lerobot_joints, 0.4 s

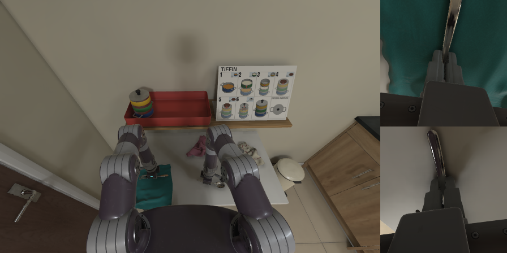R joints -14 78 9 98 0 -5 -61, 377 -111 16, -1 0 -100, 97 -26 -1, 8. L joints 8 74 17 87 -6 2 -87, 413 238 22, 0 0 -100, -100 -9 0, 7. Torso joints 836. Base. Head 0 48. Camera 22 1 960, 67 0 -74, 0 -100 0
{"right_j1.pos": -13.7, "right_j2.pos": 78.5, "right_j3.pos": 9.2, "right_j4.pos": 97.5, "right_j5.pos": -0.3, "right_j6.pos": -5.0, "right_j7.pos": -61.1, "right_grip.pos": 9, "left_j1.pos": 7.8, "left_j2.pos": 74.0, "left_j3.pos": 17.0, "left_j4.pos": 87.0, "left_j5.pos": -5.5, "left_j6.pos": 2.1, "left_j7.pos": -87.1, "left_grip.pos": 7, "t1.pos": 835.8, "forward.pos": 0.0, "left.pos": 0.0, "turn_left.pos": 0.0, "pan.pos": -0.1, "tilt.pos": 48.0}

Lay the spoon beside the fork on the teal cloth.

{"right_j1.pos": -13.6, "right_j2.pos": 75.5, "right_j3.pos": 9.6, "right_j4.pos": 100.2, "right_j5.pos": 0.9, "right_j6.pos": -5.5, "right_j7.pos": -62.9, "right_grip.pos": 0, "left_j1.pos": 7.8, "left_j2.pos": 73.9, "left_j3.pos": 17.1, "left_j4.pos": 87.0, "left_j5.pos": -5.7, "left_j6.pos": 2.1, "left_j7.pos": -87.0, "left_grip.pos": 0, "t1.pos": 835.9, "forward.pos": 0.0, "left.pos": 0.0, "turn_left.pos": 0.0, "pan.pos": -0.1, "tilt.pos": 48.0}
